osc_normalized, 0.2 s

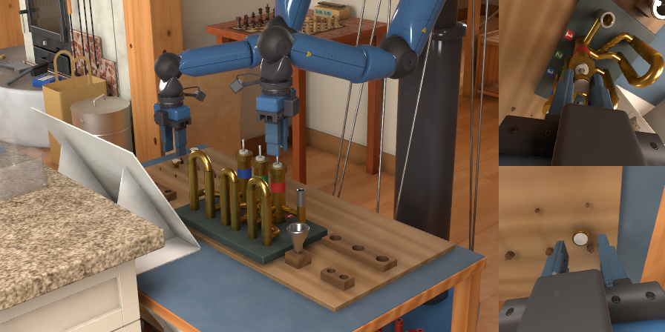R 484 -358 64, 0 0 -100, 8 -100 0, 41. L 548 113 209, 0 0 -100, 94 35 0, 23. Base. Camera 1667 1337 829, -60 -71 -37, -75 66 -3

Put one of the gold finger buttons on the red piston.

[0.000, 0.000, 0.000, 0.000, 0.000, 0.000, 0.13, 0.000, -0.002, 0.000, 0.001, -0.001, -0.660, 0.98, 0.000, 0.000, 0.000]
